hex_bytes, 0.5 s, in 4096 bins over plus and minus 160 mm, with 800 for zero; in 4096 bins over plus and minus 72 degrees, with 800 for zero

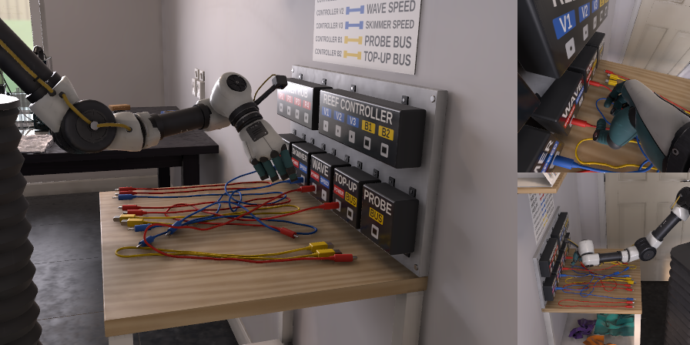R 71 288 1022, 47 87 10, 21 0 -98, 13, tips 17 27 107, 17 67 108, 6 43 74, -10 41 65, -21 40 58. Base. Camera 373, 0 26 97, 100 -1 0

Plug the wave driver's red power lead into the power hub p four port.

685D6886F824808795DDC8008008008008008008008008008007F280D7FB7F2809800800800
